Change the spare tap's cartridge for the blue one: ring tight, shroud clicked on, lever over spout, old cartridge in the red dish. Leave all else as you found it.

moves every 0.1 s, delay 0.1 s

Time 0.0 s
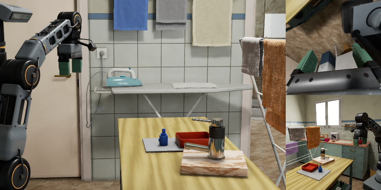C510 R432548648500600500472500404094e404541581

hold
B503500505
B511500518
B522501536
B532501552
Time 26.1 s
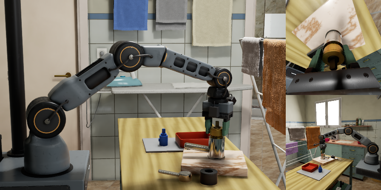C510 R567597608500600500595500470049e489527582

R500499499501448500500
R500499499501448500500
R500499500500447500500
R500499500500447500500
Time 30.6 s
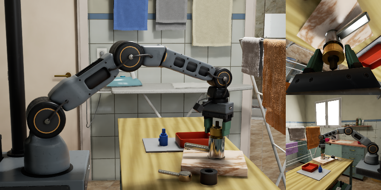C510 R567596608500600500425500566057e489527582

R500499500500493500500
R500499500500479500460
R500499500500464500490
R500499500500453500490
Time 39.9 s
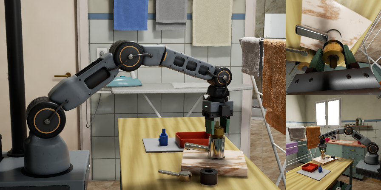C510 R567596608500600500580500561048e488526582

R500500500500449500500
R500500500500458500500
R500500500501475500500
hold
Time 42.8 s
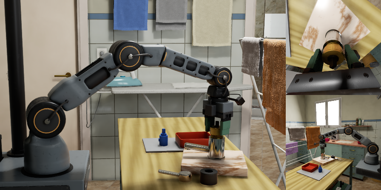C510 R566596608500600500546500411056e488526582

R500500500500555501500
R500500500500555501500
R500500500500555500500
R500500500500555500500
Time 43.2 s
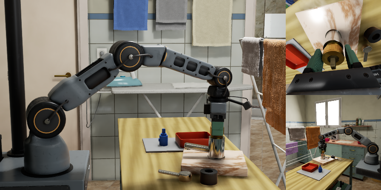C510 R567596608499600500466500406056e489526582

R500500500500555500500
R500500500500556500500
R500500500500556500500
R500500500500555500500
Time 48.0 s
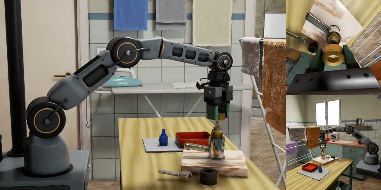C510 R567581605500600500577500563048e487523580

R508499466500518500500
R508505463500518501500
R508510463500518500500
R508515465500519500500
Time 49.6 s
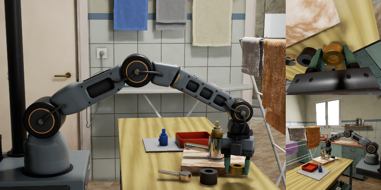C510 R576620567500600500591500459048e499538564

R500513500
R500509500
R500507500
R500504500
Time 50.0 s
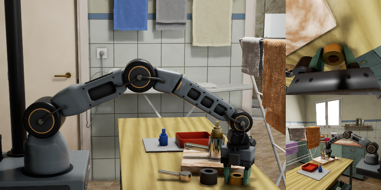C510 R576626567500600500589500454048e499540564

hold
hold
R499502500
R499501500500500500511
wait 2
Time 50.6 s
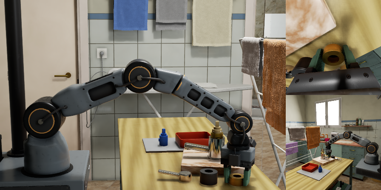C510 R576626567500600500589499454048e499540564

hold
hold
hold
R501497500
R500485500
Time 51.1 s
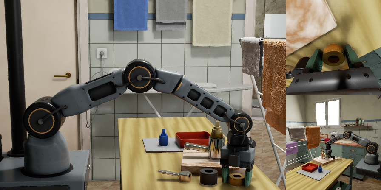C510 R576626567500600500589500454059e499540564

R500471500500501500478
R499463501500507500500
R500462503500513501500
R499462506501516501500
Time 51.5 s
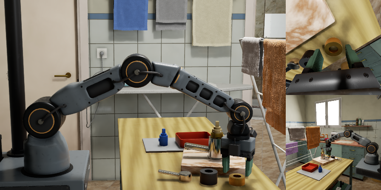C510 R576613567500600500586500448059e496534564

R498463508501517500500
R497464512500518500500
R497465516500519500500
R496468520500519500500
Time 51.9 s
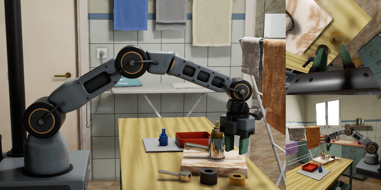C510 R575597571500600500569500428037e492528566

R495471523500519500500
R494474527500519501500
R493477529500519501500
R492481532500519500500
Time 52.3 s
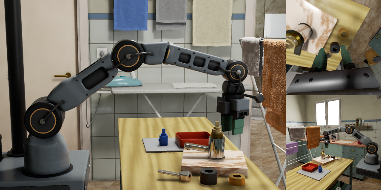C510 R573585582500600500545500411037e489524571

R492486535500519500500
R492491536500519500500
R492494536500519500500
R492499533500518500500
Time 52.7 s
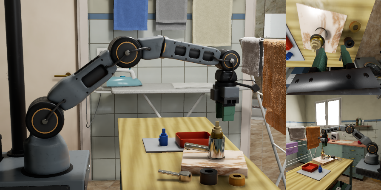C510 R569580597500600500518500402037e487523577

R494504528501517500500
R496508518501517500500
R497508510500516501500
R499505504500509501500
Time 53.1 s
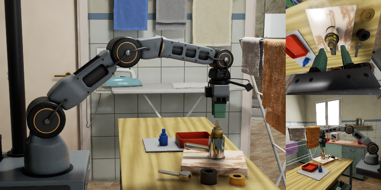C510 R567581607500600500492500400037e487524581

R500502501500503500500
hold
hold
R501504500500500500482
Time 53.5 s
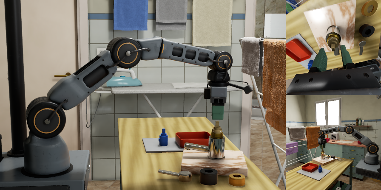C510 R566582608500600500487500401037e487524581

R501509500
R500513500
R500514500
R500512500
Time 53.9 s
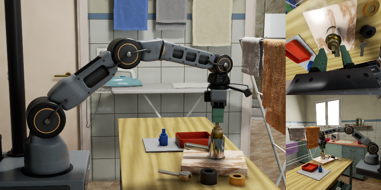C510 R567586608500600500487500401029e487525582

R500509500
R500504500
hold
hold
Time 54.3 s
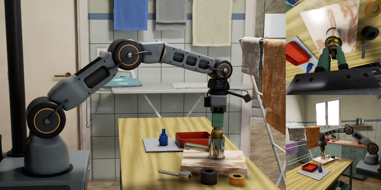C510 R567590608500600500487500401019e488525582

R500500500500500500480
hold
hold
hold
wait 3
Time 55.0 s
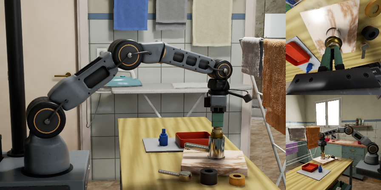C510 R567590608500600500487500401008e488525582

hold
R500497500
R500493500
R500488500
R500484500
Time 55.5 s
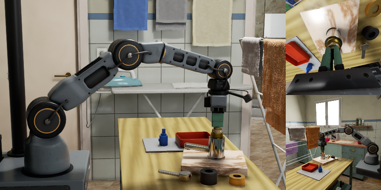C510 R567589608499600500487499401007e488525582

R499481500
R499477499
R499477499
R500480500
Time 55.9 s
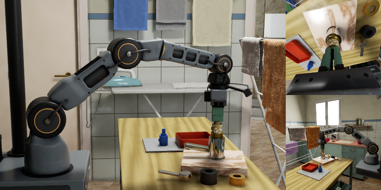C510 R567582608500600500487500401007e487524581

R500488500
R500498500
R499504500
hold
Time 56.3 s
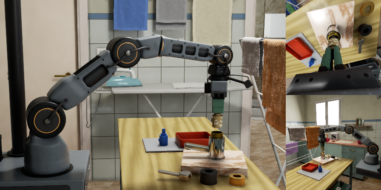C510 R567578608500600500487500401007e486524581

R500501500
hold
R500500501
R498499508501499500500
R495497518501497499500
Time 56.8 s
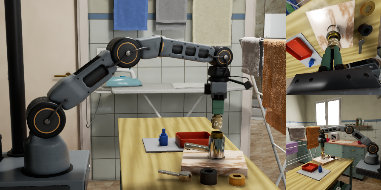C510 R567578608500600500487500401007e486524582

R491497531501495499500
R488499542501494499500
R486502548501493498500
R486504549501492498500
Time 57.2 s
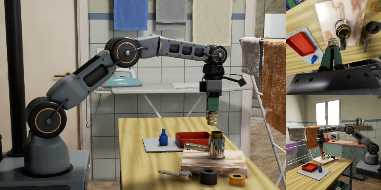C510 R562578623501600501494502400007e484524589

R486506549502492498500
R487508549502491498500
R487511548502491497500
R487515547502492497500
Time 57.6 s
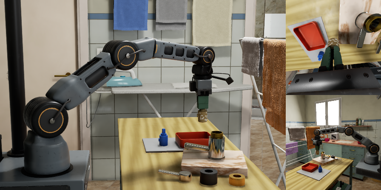C510 R556581644504600504507503400007e483529598

R487521545501493498500
R488526541501493499500
R491535532501495499500
R494541522501497499500
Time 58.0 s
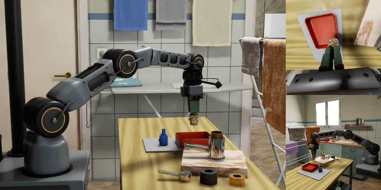C510 R551591663506600506518505402007e482538607

R497541511
R499537504
R500527500
R500516499
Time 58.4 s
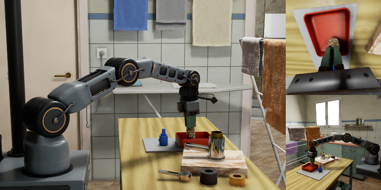C510 R550608668507600506520505402007e483544610

R500507499
hold
hold
R500502499
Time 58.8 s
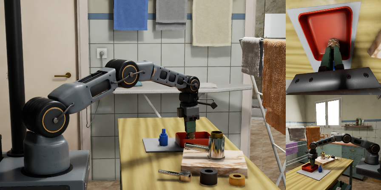C510 R550610667507599507520505402007e483544610

R500500499500500500522
hold
hold
hold
hold
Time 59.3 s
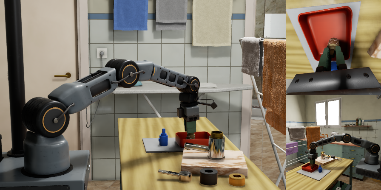C510 R550610667507599507520505402024e483544610

hold
R500497500
R500486500
R497475500499499500508
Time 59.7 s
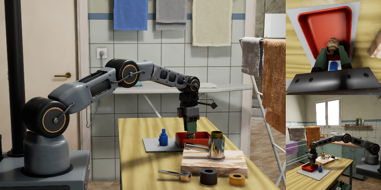C510 R550609667507600507520505402029e483543610

R483476501499498501500
R466483503498496502500
R452492503497494503500
R448499503496492504500
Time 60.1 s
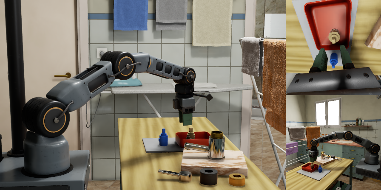C510 R540600668505600505524503403037e476531609

R459506503496493504500
R474509502497495503500
R488506500499497502500
R496502500
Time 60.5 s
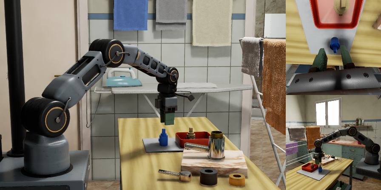C510 R524603669501600500533500406037e470526609

hold
hold
hold
R497506496500499500482
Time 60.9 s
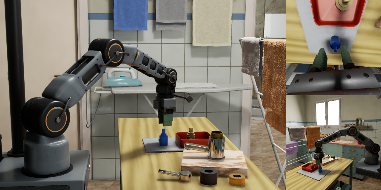C510 R524603669500600501533500406037e470526609

R495512494500497500500
R496515495
R499515498
R500513500
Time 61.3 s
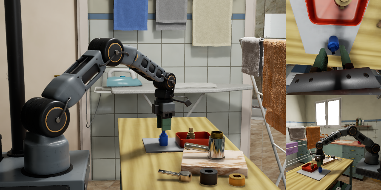C510 R523609667500600501536501407025e470526609

R500509500
R500505500
hold
hold
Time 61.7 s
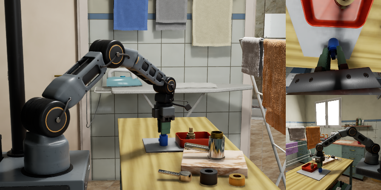C510 R523611667500600500536500407019e471527610

R500499500500500500480
hold
hold
hold
hold
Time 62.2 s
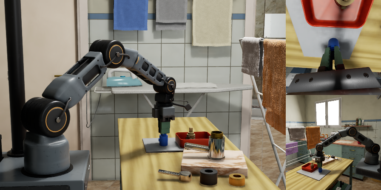C510 R523611667500600500536500407008e471527610

hold
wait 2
R500493500
R500485500
R500474500
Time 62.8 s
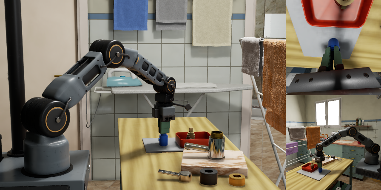C510 R523609667500600500536500407007e470526609

R501465498
R505456493500501500500
R510453486499503500500
R517458477499505500500
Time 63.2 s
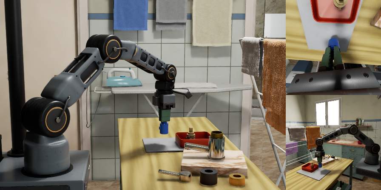C510 R524593665500600500535500406007e468520605

R524466468500507500500
R528473462500509500500
R530479460500510500500
R531485459500511500500
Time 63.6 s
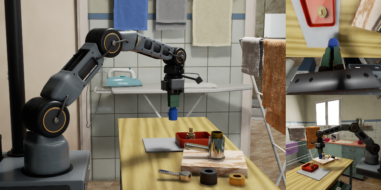C510 R534579651500600500524500403007e471516597

R531488457500511500500
R531491456500512500500
R532494457500512500500
R533498457499511500500
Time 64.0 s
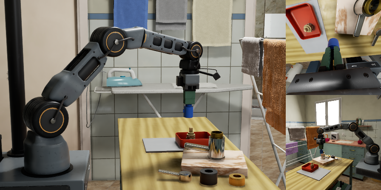C510 R548575633500600501506501400007e476517589

R532501457499510500500
R530504457500509500500
R528507460500508499500
R521510471500506499500
